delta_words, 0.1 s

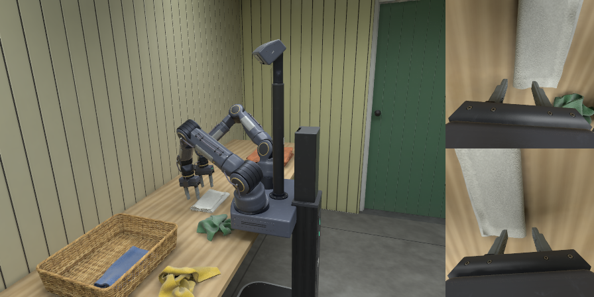R -133 748 1814, 12 99 -5, -91 13 38, 52. L -204 748 1645, 13 99 -5, 91 -14 -39, 52. Base. Camera 1612, -1 28 96, 100 5 0

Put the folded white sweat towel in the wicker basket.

R left 1 down 12 away 1 tipaway 0 L down 11 away 1 tipaway 0 B500500500
